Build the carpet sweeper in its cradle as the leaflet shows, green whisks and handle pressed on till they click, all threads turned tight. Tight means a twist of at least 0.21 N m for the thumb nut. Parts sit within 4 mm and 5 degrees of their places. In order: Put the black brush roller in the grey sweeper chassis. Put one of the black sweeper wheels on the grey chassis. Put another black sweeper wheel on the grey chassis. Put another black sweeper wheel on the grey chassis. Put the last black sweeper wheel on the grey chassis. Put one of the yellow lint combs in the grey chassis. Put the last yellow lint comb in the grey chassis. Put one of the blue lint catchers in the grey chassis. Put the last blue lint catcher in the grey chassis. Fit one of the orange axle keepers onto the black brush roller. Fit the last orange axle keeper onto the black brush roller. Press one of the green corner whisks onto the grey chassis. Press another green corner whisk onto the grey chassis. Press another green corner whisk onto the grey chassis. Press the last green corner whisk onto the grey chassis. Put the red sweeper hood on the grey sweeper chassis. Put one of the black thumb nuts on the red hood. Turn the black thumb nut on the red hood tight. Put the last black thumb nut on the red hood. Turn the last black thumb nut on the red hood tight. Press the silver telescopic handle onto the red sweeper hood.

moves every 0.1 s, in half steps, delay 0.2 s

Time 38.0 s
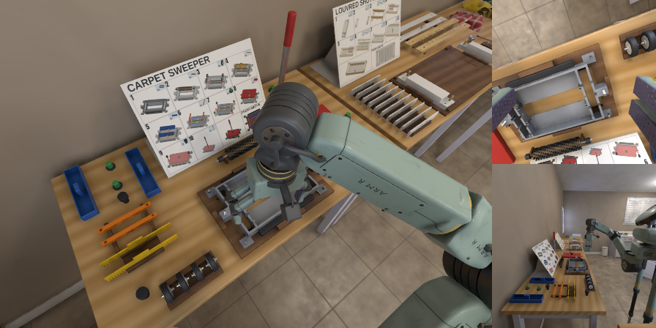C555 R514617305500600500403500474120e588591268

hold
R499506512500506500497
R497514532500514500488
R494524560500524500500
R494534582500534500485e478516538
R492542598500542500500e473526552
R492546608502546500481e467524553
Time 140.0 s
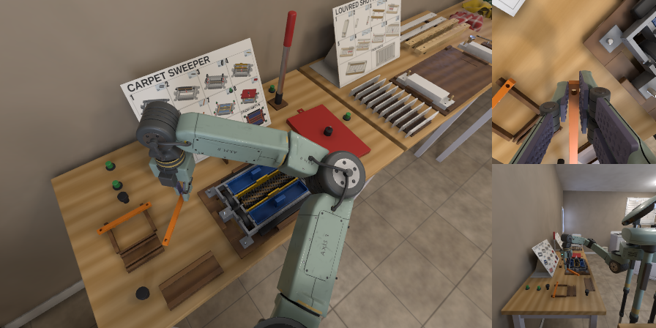C555 R465648332500600500600500495011e552611317

R576504529500432500500e560502466
R574506529500434498500e554500465
R568512527500444498500e545498466
R558518522500460498500e539508474
R537522514500478500500e525516486
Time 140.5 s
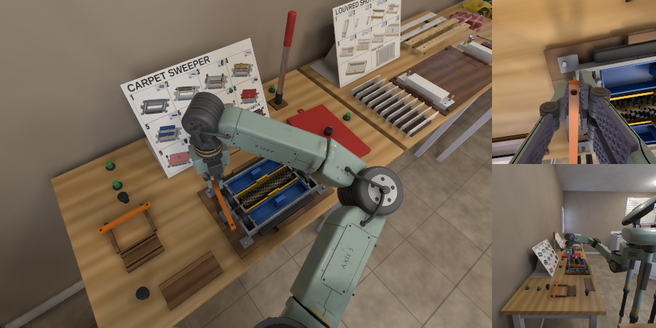C555 R484650340500600500587500549011e566611309

R516524506
R502516502
R500506500
hold
hold
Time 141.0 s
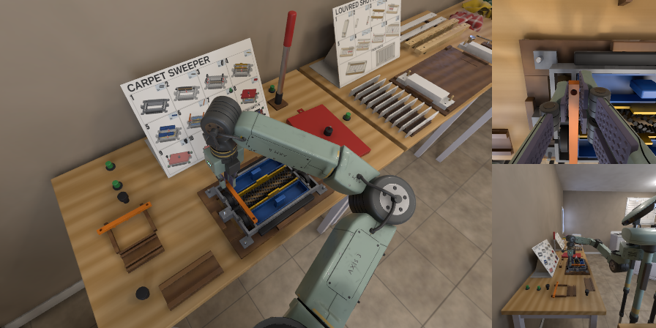C555 R489654342500600500582500558011e570614307

hold
R500502500498500500500
R500504500
R500508500
R500510500
R500512500
R500512500
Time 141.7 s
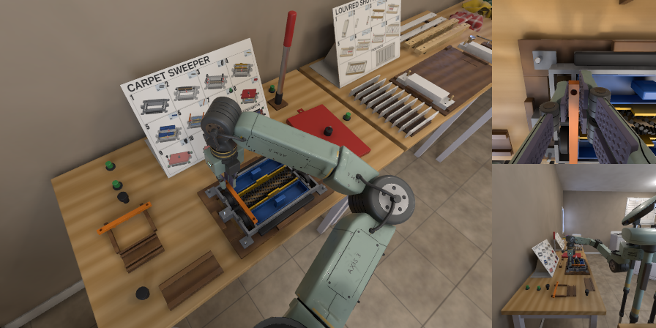C555 R489655342500600499582500558011e570615307

R500512500
R500508500
hold
hold
R500502500500500500510
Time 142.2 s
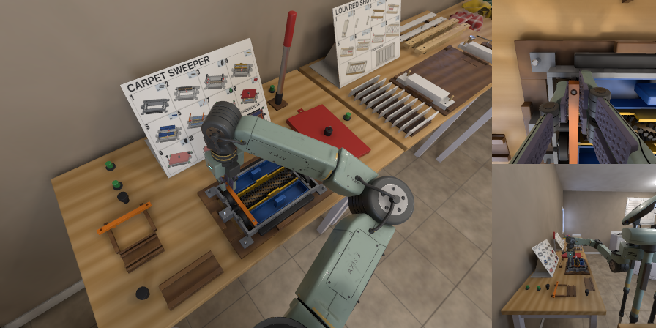C555 R489658342500600500582500558011e571616307

R500500500500500500509
hold
hold
hold
hold
hold
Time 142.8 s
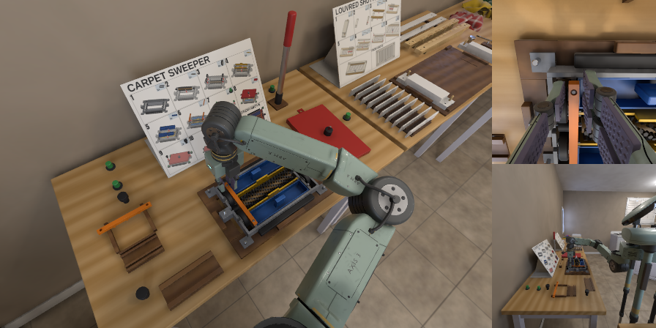C555 R489658342500600500582500558020e571616307

hold
R498478500
R490458501500496500500
R459448506500482500500
R427458509500466500500
R399474502500452500500
R386490491500446500500
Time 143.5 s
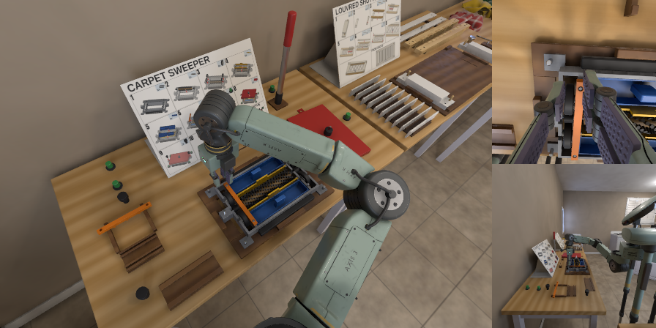C555 R482649343500600499574501567020e563611311

R384500475500442500500
R387502463502442500503
R388500451502440500500
R393500447502440500500
R395500446500442502500
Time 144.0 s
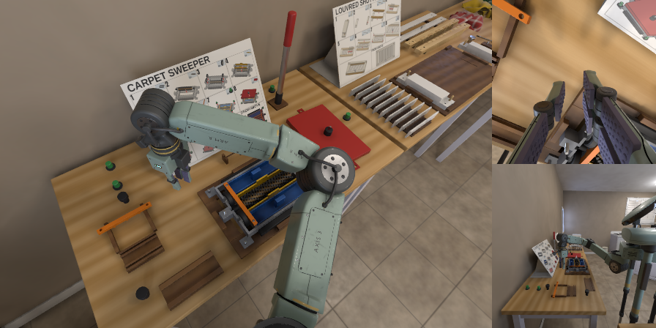C555 R453647336501600500532500595023e538610322

R393500443500440502500
R391502441500440502500
R393504441500440502500e393512506
R395510444500442502500
R399518446500444502500
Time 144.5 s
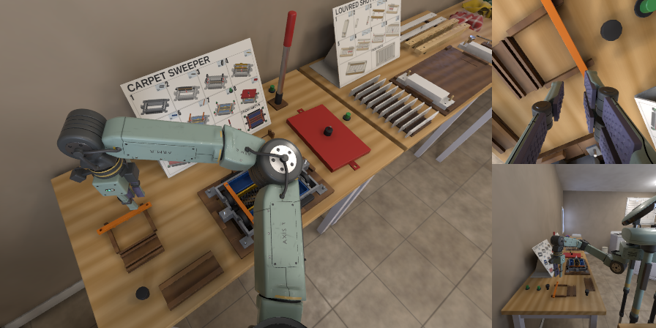C555 R425648321501600500479500598023e512611326

R416530456500452502500
R437542466500460502500e444510493
R462544480502474502500e473496493
R483534492e492494497
R498518500500498502500e502500500
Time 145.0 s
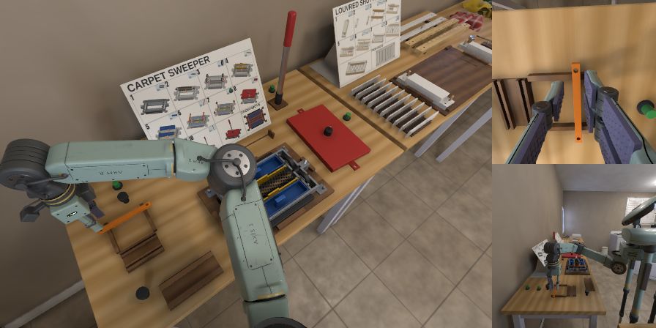C555 R406656310500600500443500582023e493613324

R500508500
hold
hold
R502512502
R500526504
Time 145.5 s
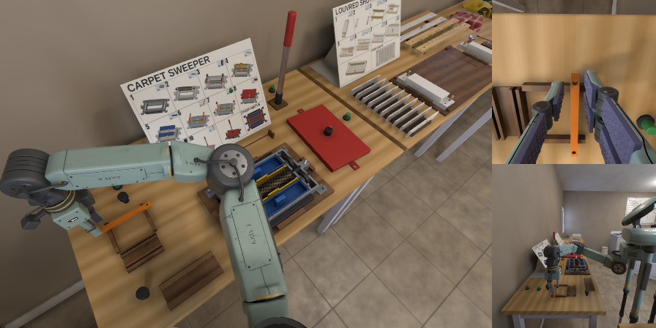C555 R405658310500600500442500581023e493613324

R500532502
R500528500
R500520500
R500516500
R500508500
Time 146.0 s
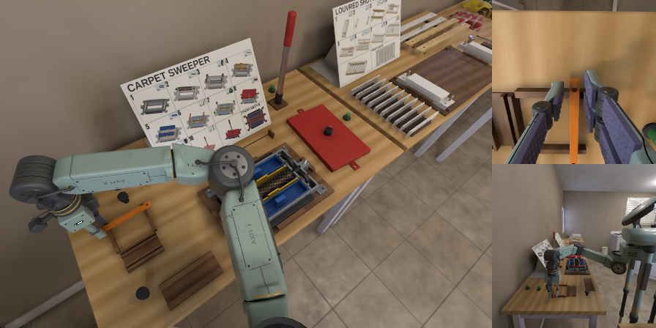C555 R405665311500600500442500581023e494616325

hold
hold
R500498500500500500485
hold
R500500500
hold
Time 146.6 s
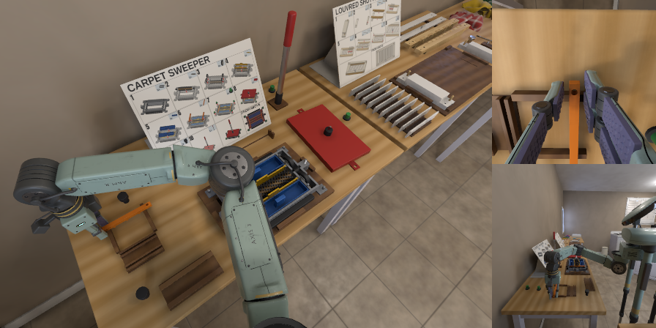C555 R405666311500600500442500582020e494617325

hold
hold
R500500500500500500496
hold
hold
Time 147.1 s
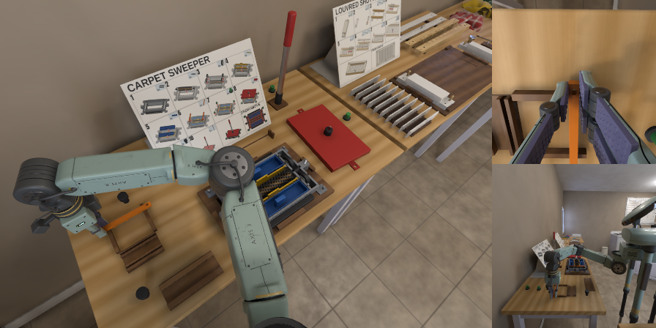C555 R405666311500600500442500582011e494617325

hold
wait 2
R500478500
R506454501500498500500
R522426500500486500500
R544414500500472498500
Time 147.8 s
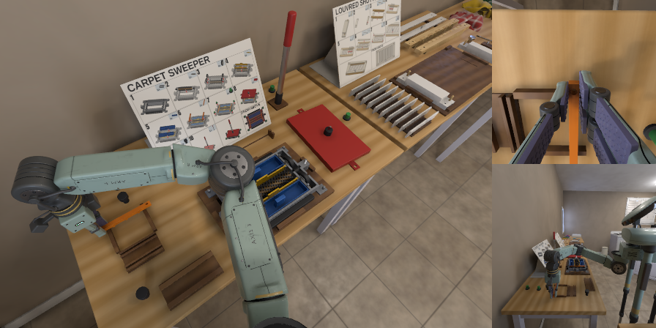C555 R406661311499600500442500581011e494615324

R574424501500460498500
R598446502500454498500
R614470503500452500500e604496508
R618488501498454498500e614494501
R624498502498452498500e621502496
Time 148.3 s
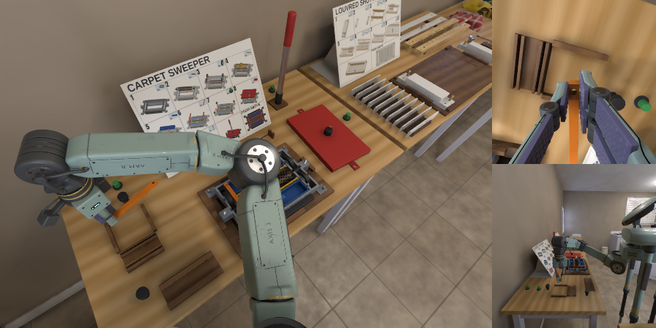C555 R425645311499600501418499557011e511609325

R624500502498452498500e624496482
R624502502500450498500e623496472
R627500500500450498500e626494460
R623500500498452498500e625494450
R622502502498452498500e620504443
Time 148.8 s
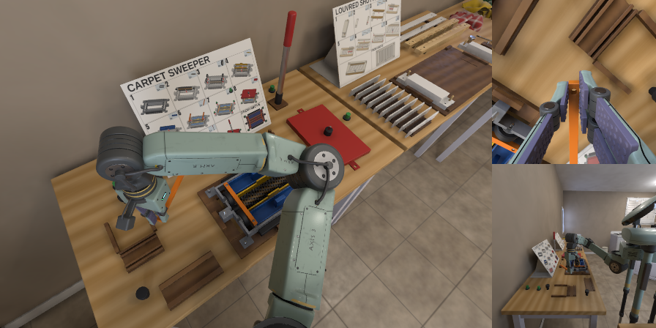C555 R457644311499600501402499518011e544609320

R624502502500452498500e619506431
R622502502500452498500e614502419
R624500502500452498500e612496402
R620502502498452498500e601494393
R616504503498454498500e589500392
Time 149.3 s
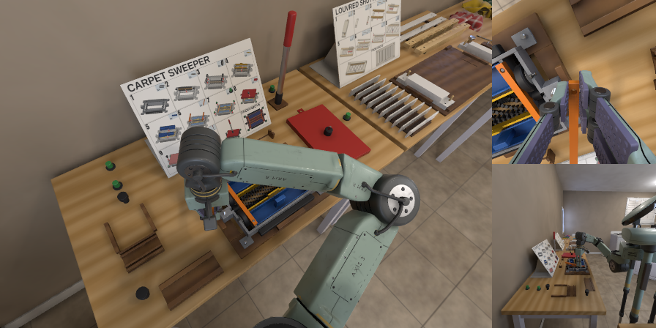C555 R488644312499600501403499475011e574609301

R608506503498458498500e575498391
R588508501500466498500e557502407
R570510501500474498500e540514436
R548514501500484500500e528528465
R530516503
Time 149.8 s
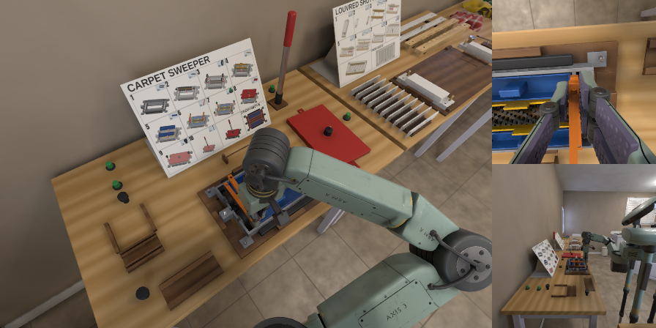C555 R513646312500600500417500445011e592611277

R514512501
hold
hold
hold
B501498500
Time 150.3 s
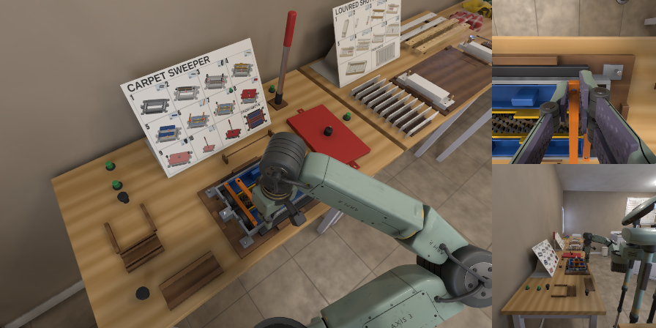C555 R517648312500600500418500442011e595614274

B503493500
B508485500
R502500500 B512476500
B516470500
B519465500
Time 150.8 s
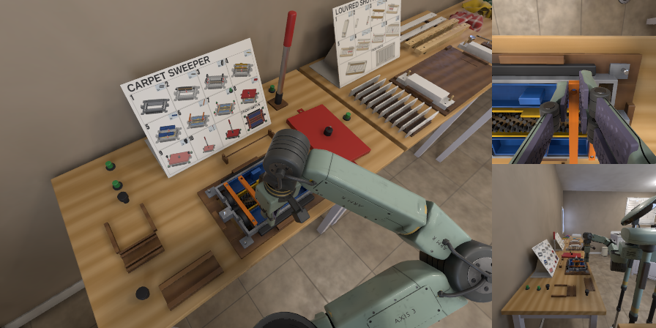C555 R522648316500600500418500443011e599614278

B522461500
B522459500
B522459500
B520461500
B519464500
